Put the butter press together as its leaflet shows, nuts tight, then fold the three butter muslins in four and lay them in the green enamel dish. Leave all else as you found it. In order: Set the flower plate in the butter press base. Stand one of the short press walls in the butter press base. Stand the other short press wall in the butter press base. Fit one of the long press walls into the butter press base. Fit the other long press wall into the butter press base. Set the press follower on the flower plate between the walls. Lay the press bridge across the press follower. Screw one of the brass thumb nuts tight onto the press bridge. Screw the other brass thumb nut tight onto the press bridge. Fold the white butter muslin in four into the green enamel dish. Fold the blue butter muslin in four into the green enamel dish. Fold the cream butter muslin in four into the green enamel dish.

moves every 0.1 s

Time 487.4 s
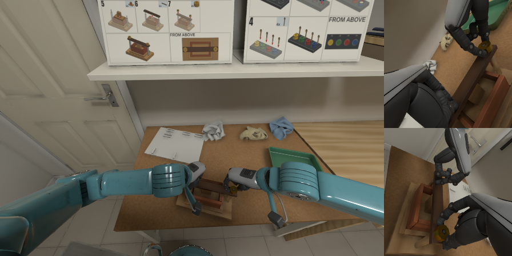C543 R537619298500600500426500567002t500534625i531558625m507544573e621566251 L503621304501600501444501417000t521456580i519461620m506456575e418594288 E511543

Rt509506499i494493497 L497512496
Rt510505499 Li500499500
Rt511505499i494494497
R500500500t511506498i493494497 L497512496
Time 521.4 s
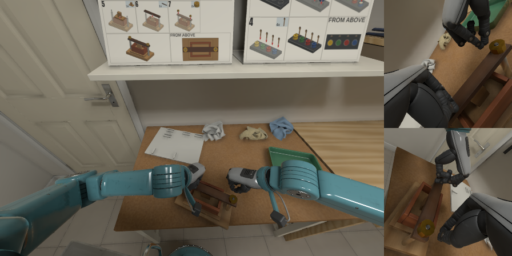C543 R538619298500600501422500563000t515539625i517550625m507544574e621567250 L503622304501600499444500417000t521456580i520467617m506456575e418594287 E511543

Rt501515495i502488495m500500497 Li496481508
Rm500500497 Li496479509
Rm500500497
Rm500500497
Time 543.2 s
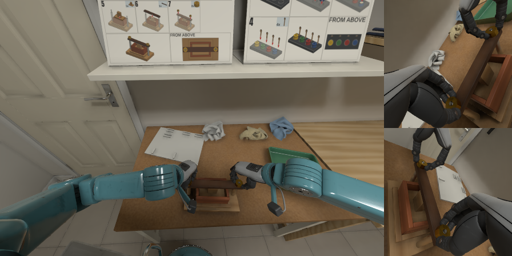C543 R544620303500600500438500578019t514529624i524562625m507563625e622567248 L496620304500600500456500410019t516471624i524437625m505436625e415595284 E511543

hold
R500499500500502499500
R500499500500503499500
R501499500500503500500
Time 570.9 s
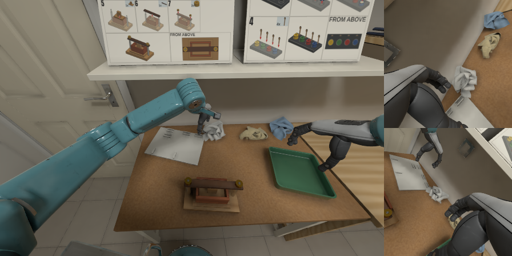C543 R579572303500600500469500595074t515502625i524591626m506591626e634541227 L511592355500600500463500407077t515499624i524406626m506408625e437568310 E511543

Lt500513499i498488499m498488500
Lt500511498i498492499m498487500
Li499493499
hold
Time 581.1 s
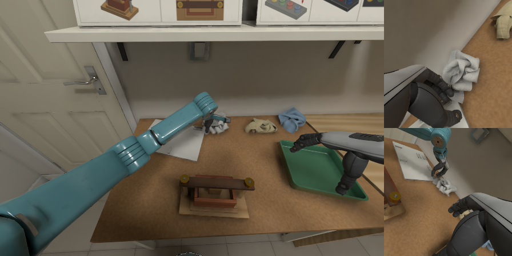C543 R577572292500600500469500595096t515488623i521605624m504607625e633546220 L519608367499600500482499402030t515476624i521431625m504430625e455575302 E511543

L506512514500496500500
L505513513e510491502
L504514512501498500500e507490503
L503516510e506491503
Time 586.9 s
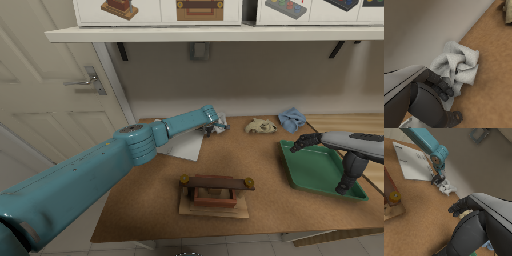C543 R577572292500600500469500595096t515488623i521605624m504607625e633546220 L522624376500600501487501401032t515477624i521430626m504429626e462565305 E511543

Li500502499m500501500
Lt500496500i500506499m500506499
Li500506500
Lt500496500m500505500
Lt500496500i500504500m500505500
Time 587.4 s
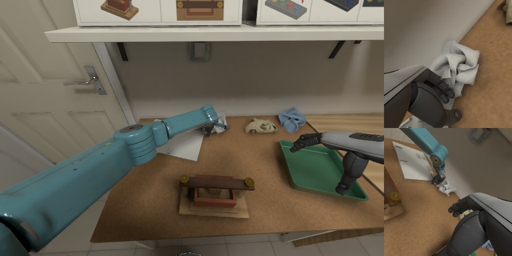C543 R577572292500600500469500595096t515488623i521605624m504607625e633546220 L522624376500600501487501401023t515473624i521435626m504435625e462565305 E511543

Li500506500m500505500
Lt500496500i500506500m500505500
Lt500496500i500506500m500505500
L500501500499500500500t500496500i500507499m500505500
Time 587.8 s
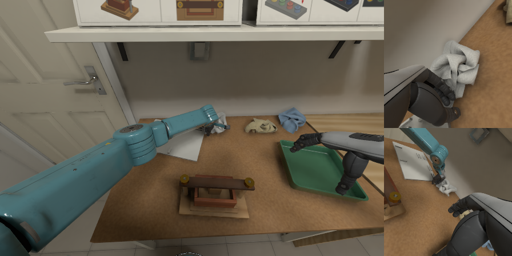C543 R577572292500600500469500595096t515488623i521605624m504607625e633546220 L522624376500600501487501401012t516469624i521441626m504442625e462565305 E511543

Lt500496500i500507499m500505500
Lt500496500i500507499m500505500
Lt500496500i500506500m500505500
Lt499496500i500505500m500505500
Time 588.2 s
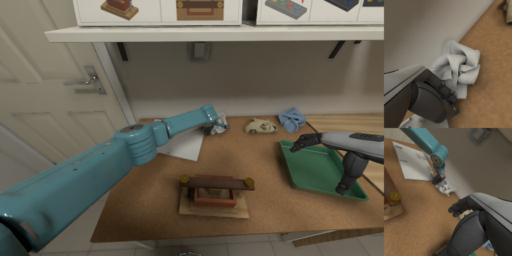C543 R577572292500600500469500595096t515488623i521605624m504607625e633546220 L521625376500600500487500401001t516464624i521447626m504448626e463565305 E511543

Lt499496500i500506499m500505500
L500502500t500496500m500505500
L500502500t500495500
L500503499t500495500
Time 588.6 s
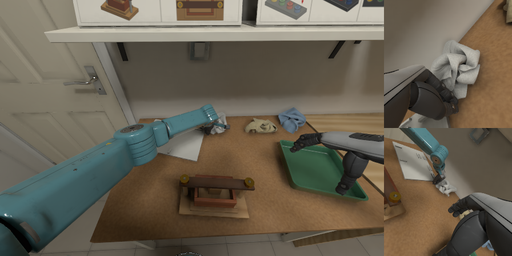C543 R577572292500600500469500595096t515488623i521605624m504607625e633546220 L522625376500600500487500401000t515461625i522451625m504452626e463565305 E511543

Lt500494500
Lt500493499
Lt500493499
Lt501491497i499507498m500504498
Lt502484493i498512495m500507496
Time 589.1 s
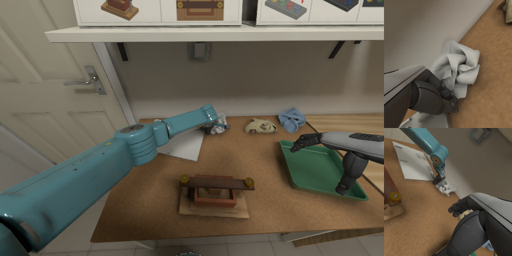C543 R577572292500600500469500595096t515488623i521605624m504607625e633546220 L522625376500600500487500401000t515459626i522450625m504452626e463565305 E511543

Lt503477490i497516493m501509495
Lt503477490i497516493
hold
hold
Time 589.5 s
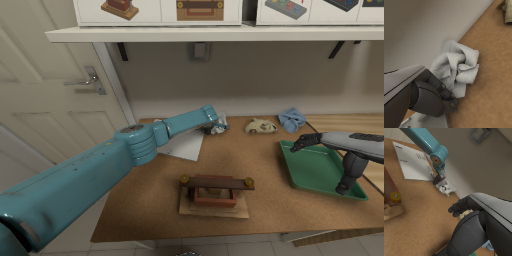C543 R577572292500600500469500595096t515488623i521605624m504607625e633546220 L522625376500600500487500401000t514458625i522453624m506453625e463565305 E511543

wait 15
L500499501
L500497501
L500493500
L500490500
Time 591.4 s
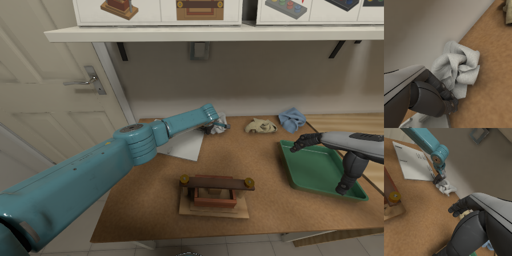C543 R577572292500600500469500595096t515488623i521605624m504607625e633546220 L522623375500600500487500401000t514458625i522453624m506453625e462564305 E511543

L500487499e495491505
L501486498e494489506
L501486496e494491505
L502487495t501499500i499496501m498496500
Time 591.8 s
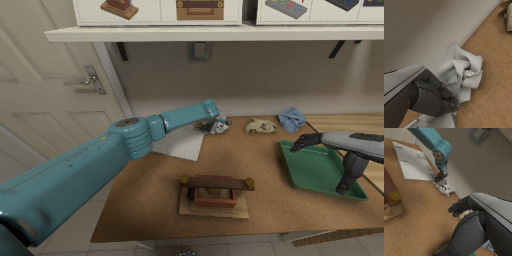C543 R577571292500600500469500595096t515488623i521605624m504607625e633546220 L522618375500600500487500401000t514458625i522453624m506453625e460561307 E511543

L503487494t500500499i500495501
L503488493m498496500
L503488493t500497498i500501499m499499500
L503488494t501495499i500503499m499501500
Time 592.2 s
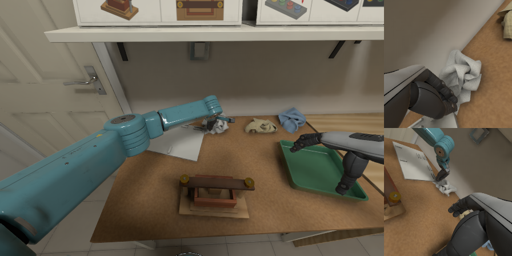C543 R577572292500600500469500595096t515488623i521605624m504607625e633546220 L523612372500600500487500401000t514459624i522448625m504449625e458559308 E511543

L503489495
L502491495t501496499m500501499
L502494496
L501496498
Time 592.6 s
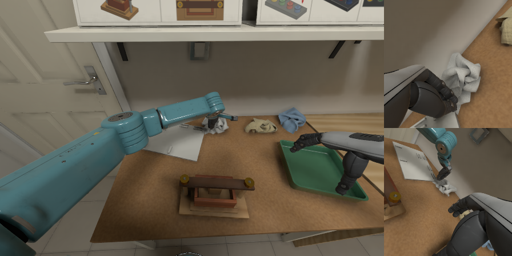C543 R577572292500600500469500595096t515488623i521605624m504607625e633546220 L524608370500600500487500401000t514457624i522449625m503450625e457557309 E511543

L501498499m501501500
Lm501502500
hold
hold
hold
hold
Lm500501499
hold
hold
hold
hold
hold
hold
hold
hold
hold
hold
hold
hold
hold
hold
hold
hold
hold
hold
hold
hold
hold
hold
hold
hold
hold
hold
hold
hold
hold
hold
hold
hold
hold
hold
hold
Lt500497499
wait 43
Lt501496499
hold
hold
hold
hold
hold
hold
hold
hold
hold
hold
hold
hold
Li500502499
hold
Lt501497499
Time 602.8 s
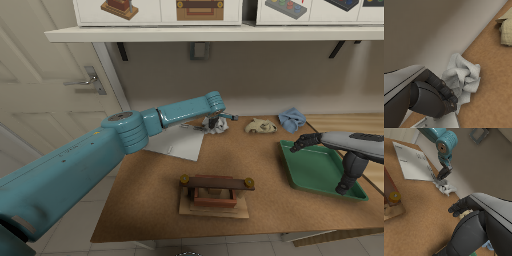C543 R577572292500600500469500595096t515488623i521605624m504607625e633546220 L524608370500600500487500401000t514457624i522449625m504450625e457557309 E511543

hold
hold
Lt500497499
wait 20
Lt501496499
hold
hold
hold
hold
hold
hold
hold
hold
hold
L501500501t501498499i499502500m500501500
L502499503t500507501i500493502m500492501
L503499506500501500500t500520501i500481501m500479501
L503500508500502500500t501524501i500477500m500475500
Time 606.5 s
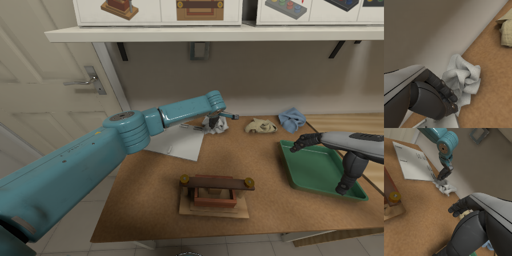C543 R577572292500600500469500595096t515488623i521605624m504607625e633546220 L525608371500600500487500401007t514464625i522442627m504442626e459557308 E511543

L503500510500502500500t500522499i499482499m500483499
L504499510500502500500t500513499i499487499m500489499e510492499
L505499510501503500500t500506499e511491498
L505499511e513493496
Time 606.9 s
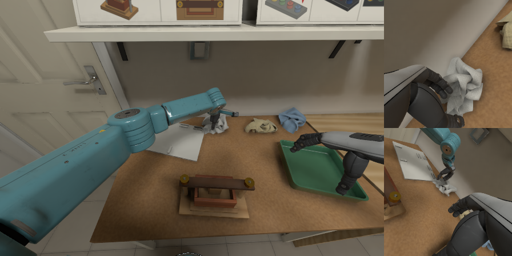C543 R577571292500600500469500595096t515488623i521605624m504607625e633546220 L527608375499600500483500401048t514485624i521422626m504422625e463554308 E511543

L504499511500502499500e515495495
L504500511500502499500e517496494
L505502510500502500500e521496491
L504504509500502500500e526497489
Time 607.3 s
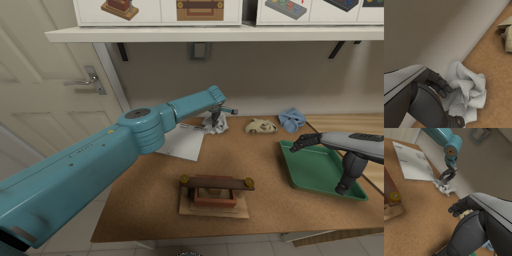C543 R577572292500600500469500595096t515488623i521605624m504607625e633546220 L529608380500600500480500402050t515485624i521420626m504421625e471552305 E511543

L503506507e529497485
L501507504e529496483
L500507501e519498488
L500505500501500501500e508500495
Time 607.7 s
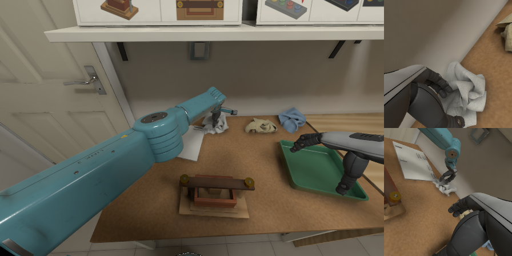C543 R577571292500600500469500595096t515488623i521605624m504607625e633546220 L529610381500600500479500402050t515485624i521420626m504421625e482551299 E511543

Le502500498
hold
hold
hold
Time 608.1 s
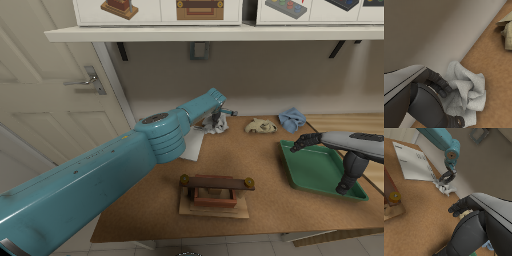C543 R577571292500600500469500595096t515488623i521605624m504607625e633546220 L529611381500600500479500402050t515485624i521420626m504421625e483551299 E511543

Lt500497500i500503499m500502500e504498498
Lt500494500i500505499m500505500
Li500505500
Lt500496500i500504500m500505500
